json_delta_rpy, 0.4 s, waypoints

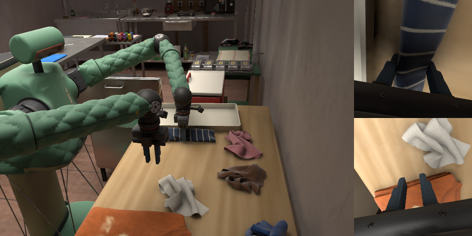R 619 -376 182, 0 0 -100, 98 -18 0, 24. L 690 52 22, 0 0 -100, -1 -100 0, 49. Base. Camera 799 -1165 746, -10 88 -46, 99 9 -4

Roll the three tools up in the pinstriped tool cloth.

{"right": {"position": {"x": 0.1, "y": 0.0, "z": -0.1}}, "left": {"position": {"x": 0.6, "y": 1.1, "z": -3.8}, "grip": 0.41}}
